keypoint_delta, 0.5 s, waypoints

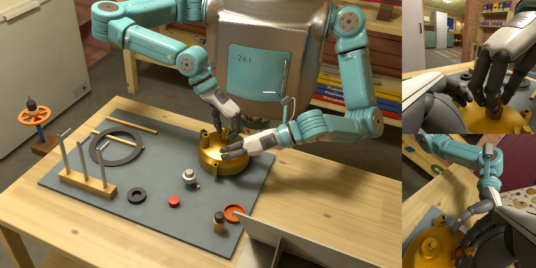R 78 679 835, 0 100 0, 81 0 -59, 15, tips 14 31 124, 21 61 125, 4 62 125. L 103 706 802, -55 66 52, 74 9 66, 64, tips 18 -7 124, 21 -86 125, 5 -88 125. Base. Camera 792, 1 64 77, 100 -1 0

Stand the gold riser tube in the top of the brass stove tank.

R471498497481500512517500487t500486500i500514499m500513499 L499504501499500497505502503t497500500i500500500m499501500 B500500500
